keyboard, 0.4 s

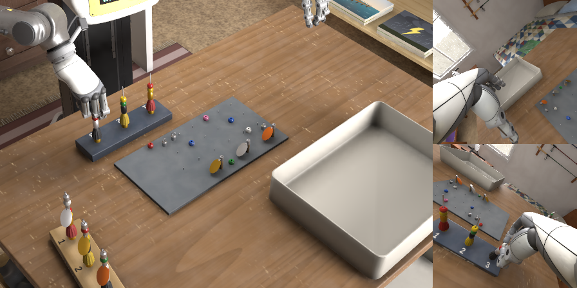R -227 1098 1230, 7 100 3, 67 -2 -74, 3, tips 18 37 122, 19 64 123, 7 48 73, -10 45 66. L 215 880 1364, 0 100 0, -56 0 83, 104, tips 9 10 133, 25 -112 135, 6 -113 135, -11 -113 131. Camera 1203, 3 69 72, 100 -5 0

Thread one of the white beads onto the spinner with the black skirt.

R> f2 x3
